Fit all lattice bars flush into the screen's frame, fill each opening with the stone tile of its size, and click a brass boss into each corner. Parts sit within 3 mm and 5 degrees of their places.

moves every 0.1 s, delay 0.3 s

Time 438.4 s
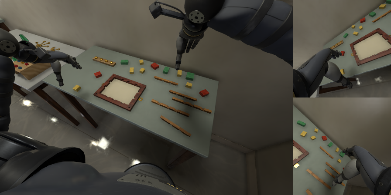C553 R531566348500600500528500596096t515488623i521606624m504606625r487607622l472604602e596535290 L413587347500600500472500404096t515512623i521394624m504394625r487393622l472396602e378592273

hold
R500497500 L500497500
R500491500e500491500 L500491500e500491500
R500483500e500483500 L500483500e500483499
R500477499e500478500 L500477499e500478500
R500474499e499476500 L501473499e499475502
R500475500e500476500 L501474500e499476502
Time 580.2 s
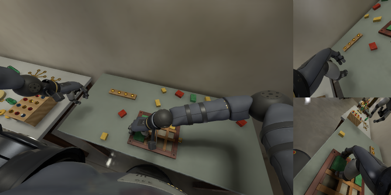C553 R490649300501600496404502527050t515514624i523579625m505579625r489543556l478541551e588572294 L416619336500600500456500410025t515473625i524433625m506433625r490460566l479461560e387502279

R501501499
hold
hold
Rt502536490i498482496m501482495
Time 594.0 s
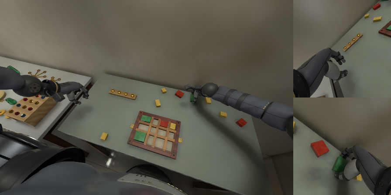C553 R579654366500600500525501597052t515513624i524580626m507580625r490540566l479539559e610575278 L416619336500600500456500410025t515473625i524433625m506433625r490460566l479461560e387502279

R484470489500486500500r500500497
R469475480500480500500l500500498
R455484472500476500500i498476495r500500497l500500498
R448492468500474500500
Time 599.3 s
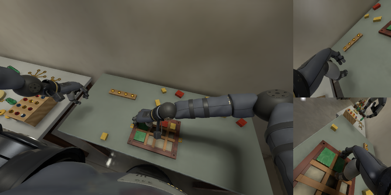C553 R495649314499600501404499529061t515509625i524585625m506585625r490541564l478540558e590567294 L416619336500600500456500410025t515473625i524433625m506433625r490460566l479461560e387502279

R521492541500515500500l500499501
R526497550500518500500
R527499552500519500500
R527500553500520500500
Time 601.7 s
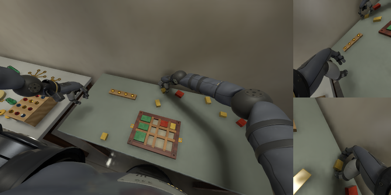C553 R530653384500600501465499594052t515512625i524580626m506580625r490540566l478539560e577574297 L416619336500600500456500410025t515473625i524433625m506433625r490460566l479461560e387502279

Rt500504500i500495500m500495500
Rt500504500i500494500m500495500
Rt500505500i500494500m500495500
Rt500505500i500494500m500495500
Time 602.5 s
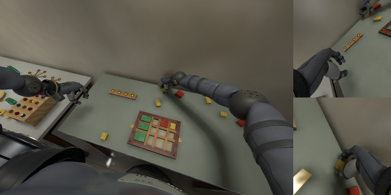C553 R530653384500600500465500594033t515519625i524568626m506567626r490540566l478539560e576574297 L416619336500600500456500410025t515473625i524433625m506433625r490460566l479461560e387502279

R500499499t503530491i498486496m499488495r500500497l501501497
R500493499i498484496m499486495r500500497
R500485499500501500500r500500497l501501498
R499477494500504500500r500500497l500500498
R496472486500507500500r500500497l500500498
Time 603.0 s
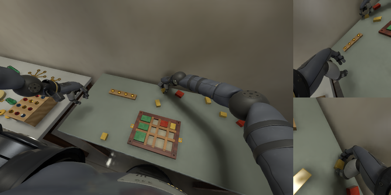C553 R530653383500600500465500594030t515523624i523568625m506568625r490540563l479539557e577573297 L416619336500600500456500410025t515473625i524433625m506433625r490460566l479461560e387502279

R491476470500510500500
R487483456500513500500r500501497l500501498
R485490447500515500500
R484495444500516500500
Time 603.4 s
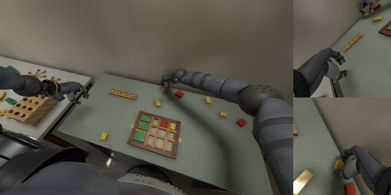C553 R529643379500600501472499596030t515522624i523567626m506567625r490540560l479540554e584564297 L416619336500600500456500410025t515473625i524433625m506433625r490460566l479461560e387502279

R483499443499516501500r500501499l500501498
R483501444499516501500
R483502445499516500500
R483502446499515500500r500501499
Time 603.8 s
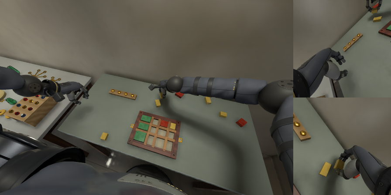C553 R522639356500600502494498600030t515522624i523567626m506567625r490541557l478541552e590562295 L416619336500600500456500410025t515473625i524433625m506433625r490460566l479461560e387502279

R485504451499514500500
R488508459499512499500
R491514471499509499500
R494516482499506500500
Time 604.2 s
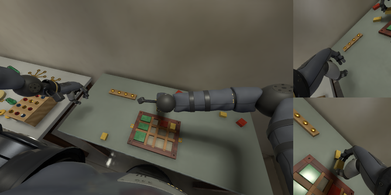C553 R515640333499600502516498599030t515522624i523567626m506567625r490542556l478542551e587567295 L416619336500600500456500410025t515473625i524433625m506433625r490460566l479461560e387502279

R497511491
R499504497499501500500
hold
hold
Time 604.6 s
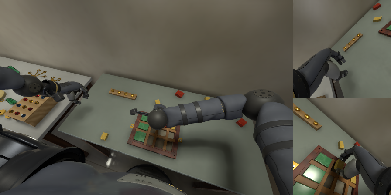C553 R512645322500600501528499596030t515522624i523567626m506567625r490542556l478542551e582573296 L416619336500600500456500410025t515473625i524433625m506433625r490460566l479461560e387502279

R501503502496500506500
R502506503493501512500
R503506502495501510500
R502505500
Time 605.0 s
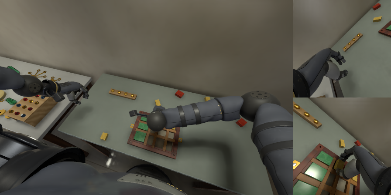C553 R512646322499600500529500596030t515522624i523567626m506567625r490542556l478542551e584573295 L416619336500600500456500410025t515473625i524433625m506433625r490460566l479461560e387502279

R502503501
R503501502
R502501502501500499500
R500503500501500497500
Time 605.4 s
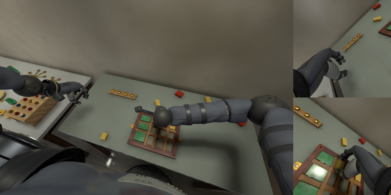C553 R512648322488599494529509595030t515522624i523567626m506567625r490542556l478542551e588575293 L416619336500600500456500410025t515473625i524433625m506433625r490460566l479461560e387502279

R497506498503499492500
R495507497505499488500
R496505498504500491500
hold
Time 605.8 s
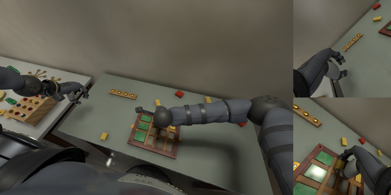C553 R513649323491600495529507595030t515522624i523567626m506567625r490542556l478542551e585575294 L416619336500600500456500410025t515473625i524433625m506433625r490460566l479461560e387502279

hold
hold
hold
hold
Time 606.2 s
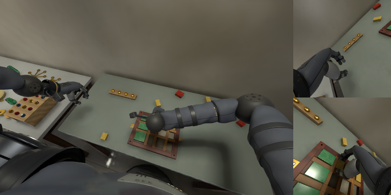C553 R512651322502600500529499596030t515522624i523567626m506567625r490542556l478542551e581576296 L416619336500600500456500410025t515473625i524433625m506433625r490460566l479461560e387502279

Rt501515497i499492498m500493498
Rt501500500i500499500m500499500
R500500500t500499500i500502500m500501500
Rt500498500i500503500m500503500
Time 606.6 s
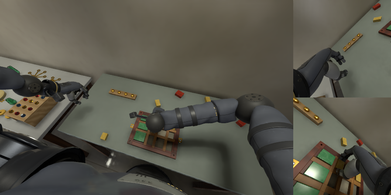C553 R512651322501600500529500596030t515522624i523567626m506567625r490542556l478542551e580576296 L416619336500600500456500410025t515473625i524433625m506433625r490460566l479461560e387502279

Rt500497500i500504500m500504500
Rt500494500i500510500m500508500r500499502l500499501
Rt500486499i500519499m500515500r500497503l501497503
Rt500490500i500520499r500499506l501498505
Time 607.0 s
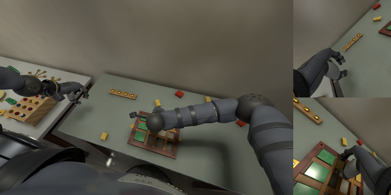C553 R512651322501600500529500596035t515519625i523569626m506570625r490542556l478542551e580576296 L416619336500600500456500410025t515473625i524433625m506433625r490460566l479461560e387502279

Rt500495500i500511499r500499504
Ri501500500r500500503l500500502
Ri500496501r500500502l500501503
Rr500500502
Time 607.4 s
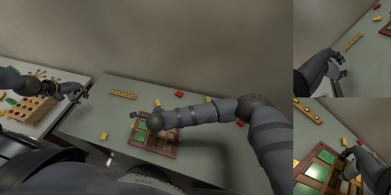C553 R512651322501600500529500596064t515508624i524589625m506584625r490540561l479539555e580576296 L416619336500600500456500410025t515473625i524433625m506433625r490460566l479461560e387502279

R500496500i500498500r500500502l500500503
R500490500500500501500r500500502
R503483503500501501500
R508478508500502501500r500500502
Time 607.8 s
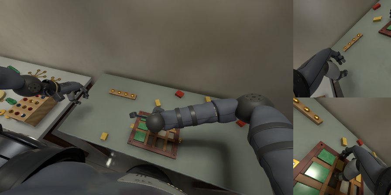C553 R512651322501600500529500596063t515508625i524586626m506585625r491540563l478540558e580575296 L416619336500600500456500410025t515473625i524433625m506433625r490460566l479461560e387502279

R518480520500504500500
R529488533500507500500
R536495543500510500500
R540499546500510500500
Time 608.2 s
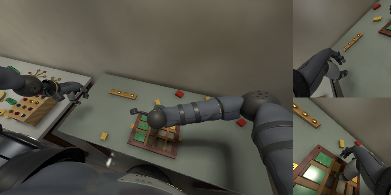C553 R514643325500600500531500595062t515508625i524585625m506585625r491540566l478539559e585570296 L416619336500600500456500410025t515473625i524433625m506433625r490460566l479461560e387502279

R540500547500510500500
R540499547500510500500
R540500546501510500500
R540501546501510500500
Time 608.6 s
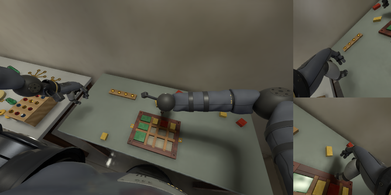C553 R530641343500600499544500590062t515508625i524585625m506585625r491540566l478539559e591566294 L416619336500600500456500410025t515473625i524433625m506433625r490460566l479461560e387502279

R537503543501510500500
R532505538501508500500
R525510529500507500500
R516515519500505499500
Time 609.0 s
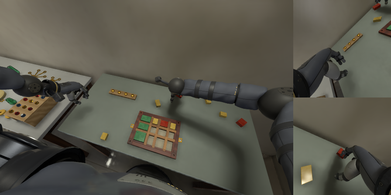C553 R547642364500600500557500582062t515508625i524585625m506585625r491540566l478539559e591566294 L416619336500600500456500410025t515473625i524433625m506433625r490460566l479461560e387502279

R508514510501503499500
R502508503
hold
R500500500
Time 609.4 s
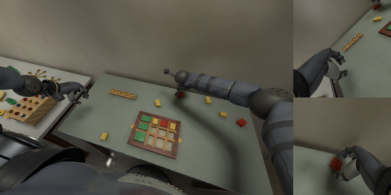C553 R557647375500600499564501576062t515508625i524585625m506585625r491540566l478539559e586570295 L416619336500600500456500410025t515473625i524433625m506433625r490460566l479461560e387502279

hold
hold
R500508499500501500500t500504500i500495500m500495500
R501516499
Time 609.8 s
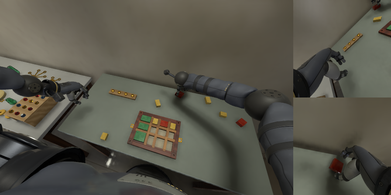C553 R557648376500600500565500576062t515508625i524585625m506585625r491540566l478539559e586570295 L416619336500600500456500410025t515473625i524433625m506433625r490460566l479461560e387502279

R500516499500501501500t500504500i500495500m500495500
R500510500t500504500i500495500m500495500
R500505500t500504500i500495500m500495500
Rt500504500i500495500m500495500
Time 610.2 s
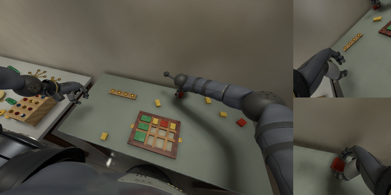C553 R557653375500600500566500575054t515512625i524581625m506580625r491540566l478539559e584573295 L416619336500600500456500410025t515473625i524433625m506433625r490460566l479461560e387502279

Rt500504500i500495500m500495500
Rt500504500i500495500m500495500
Rt500504500i500495500m500495500
Rt500501500i499500500m500499500
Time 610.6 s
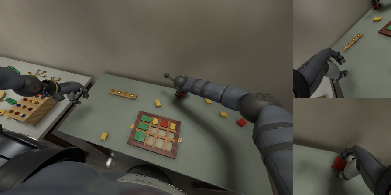C553 R557654376499600500566500575043t515516625i524575625m506575625r491540566l478539559e584574295 L416619336500600500456500410025t515473625i524433625m506433625r490460566l479461560e387502279

Rt501518496i499493498m500493497r500501498l501500499
Rt503534490i498485496m499485494r500500497l501500497
Rt504544482i498478493m499479491
R501498500t504542483r500500497
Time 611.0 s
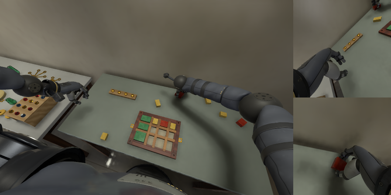C553 R557654376499600500566500575041t515517625i524573625m506572626r491540566l478539559e584574295 L416619336500600500456500410025t515473625i524433625m506433625r490460566l479461560e387502279

R501492500t504543483i498476493m500477491r499500497l500500498
R500484499500501500500l500500498
R497476493500505500500m499477491r500500497l500501498
R492471485500510500500
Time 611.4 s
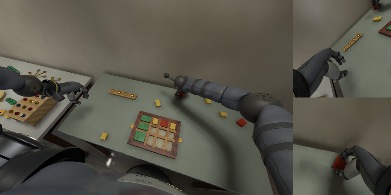C553 R557653375499600500566500575036t515521624i524572625m506572625r490540562l479539556e584573295 L416619336500600500456500410025t515473625i524433625m506433625r490460566l479461560e387502279

R485475471500514500500t505544482i496478493r500501497l500501498
R479482458500517500500
R475490449499519500500
R473496446499520500500r500501498l500501498
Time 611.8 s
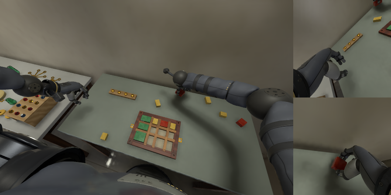C553 R554642369499600501575500566036t515520624i525571625m507571625r490540559l479540554e587568295 L416619336500600500456500410025t515473625i524433625m506433625r490460566l479461560e387502279

R472500445499521500500
R472500445499521500500
R473500445499520500500r499502499e484505505
R473500444499520500500e478491510
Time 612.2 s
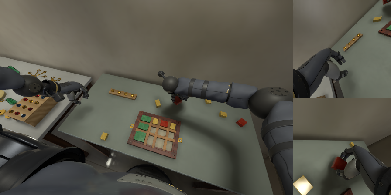C553 R543640346499600501591500541036t515520624i524571625m506571625r490541557l478542551e586569295 L416619336500600500456500410025t515473625i524433625m506433625r490460566l479461560e387502279

R473500444499521500500e475483512
R472500445499521500500e471481512
R473501446499520500500e471490509
R475502447498519500500e481521500
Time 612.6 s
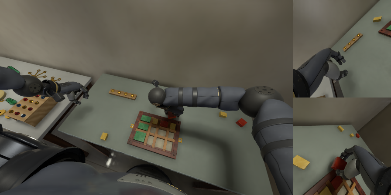C553 R533640326499600501599500516036t515520624i524571625m506571625r490543556l478542551e581569297 L416619336500600500456500410025t515473625i524433625m506433625r490460566l479461560e387502279

R477505452498518500500e490545492
R481508459499516500500
R487513472500512500500
R491516483500508500500e493520494
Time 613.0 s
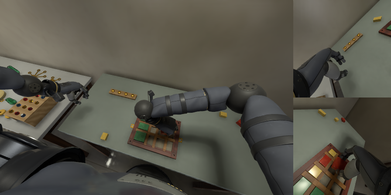C553 R521641301500600500599500484036t515520624i524571625m506571625r489543556l478542551e570574299 L416619336500600500456500410025t515473625i524433625m506433625r490460566l479461560e387502279

R495511492e497515495
hold
R501500500
hold
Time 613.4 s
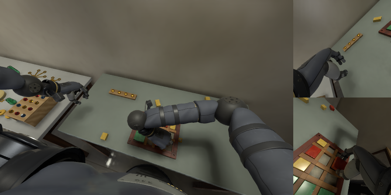C553 R517646292500600500596500471036t515520624i524571625m506571625r489543556l478542551e567583296 L416619336500600500456500410025t515473625i524433625m506433625r490460566l479461560e387502279

hold
hold
R501502499498500505500
R502505499498500509500e515496499
R502506499e510495500
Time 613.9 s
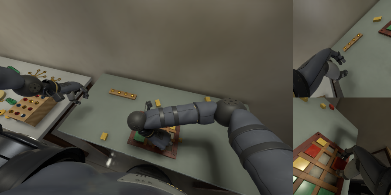C553 R517646292500600500596500471036t515520624i524571625m506571625r489543556l478542551e567583296 L416619336500600500456500410025t515473625i524433625m506433625r490460566l479461560e387502279

R501504500499499502500
R502502502
R504501502500500500500
R503501501
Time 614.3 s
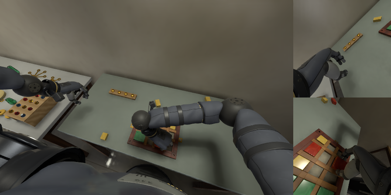C553 R517648292492600498596507472036t515520624i524571625m506571625r489543556l478542551e570582296 L416619336500600500456500410025t515473625i524433625m506433625r490460566l479461560e387502279

R501503500501500498500
R498504499503500494500e488511498
R496505498504500492500e484516496
R496504498503500494500e488512497
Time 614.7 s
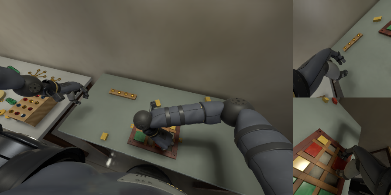C553 R518649292492600498596507472036t515520624i524571625m506571625r489543556l478542551e571582296 L416619336500600500456500410025t515473625i524433625m506433625r490460566l479461560e387502279

hold
hold
R501499500
hold
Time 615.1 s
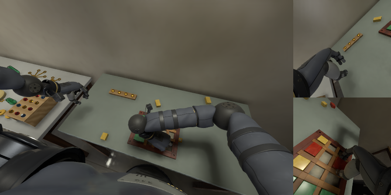C553 R517651292501600502596500472036t515520624i523571625m506571625r489543556l478542551e566587295 L416619336500600500456500410025t515473625i524433625m506433625r490460566l479461560e387502279

hold
Rt502524494i499488497m500489496
Rt500501500i500499500m500499500
Rt500499500i500502500m500501500
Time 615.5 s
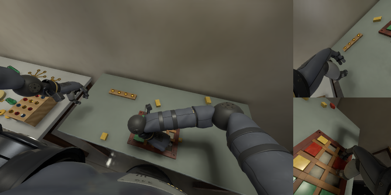C553 R517651292501600502596500472036t515520624i523571625m506571625r489543556l478542551e566587295 L416619336500600500456500410025t515473625i524433625m506433625r490460566l479461560e387502279

Rt500498500i500503500m500503500
Rt500498500i500504500m500504500
Rt500493499i500507500m500507500r500499502l500499501
Rt500489499i500512500m500512500r501497503l501497503
Rt500492500i500509500m500509500r500499505l500499504
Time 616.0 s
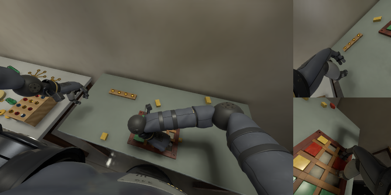C553 R517651292501600502596500472042t515517625i524574625m506574625r489543556l478542551e566587295 L416619336500600500456500410025t515473625i524433625m506433625r490460566l479461560e387502279

Rt500496500r500499503l501499503
Rr500501505l500501504
Rt500501500r500499505l501499504
Rr500499505l501499504
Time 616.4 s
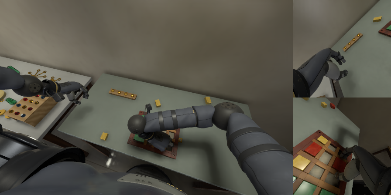C553 R517651292501600502596500472063t515507624i524585625m506585625r490541560l478540554e566587295 L416619336500600500456500410025t515473625i524433625m506433625r490460566l479461560e387502279

Rr500500502
Rr500500501
R500497500499500500500
R500490500498500501500
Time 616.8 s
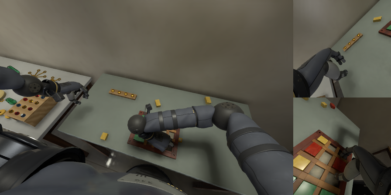C553 R517651292501600502596500472062t515508624i524585625m506585625r490540566l479539559e566587295 L416619336500600500456500410025t515473625i524433625m506433625r490460566l479461560e387502279

R505483501498499501500e507483506
R513479503499497501500e512471509
R527481507500494500500e520458510
R543489510500491500500e530445508
